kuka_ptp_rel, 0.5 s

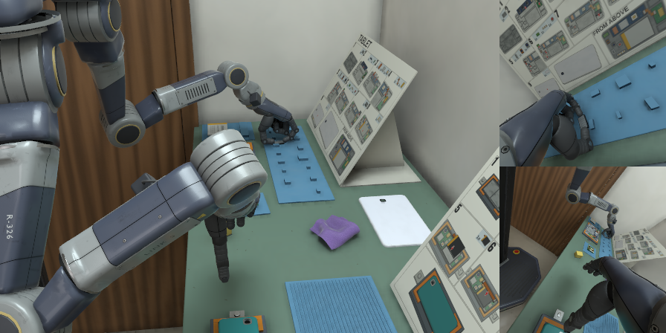R joints 83 33 -74 116 80 -105 -62, 318 -185 115, 0 9 -100, 3 100 9, 96, tips 15 -12 123, 21 106 124, 4 106 125, -13 107 122, -28 104 102. L joints 79 26 -57 88 28 -64 -9, 481 440 2, 2 1 -100, -98 -21 -2, 13, tips 17 -27 107, 17 -66 108, 6 -45 63, -10 -43 55, -22 -42 51. Torso joints 582. Base. Camera 324 -816 559, 5 90 -44, 100 -7 -3

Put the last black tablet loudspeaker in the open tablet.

R: PTP_REL {A1 0.21, A2 -0.13, A3 -0.15, A4 -0.06, A5 -0.12, A6 -0.02, A7 -0.22}
L: PTP_REL {A1 1.91, A2 -1.77, A3 -2.54, A4 9.01, A5 -7.04, A6 -6.10, A7 10.66}
L: GRIP(0.0)
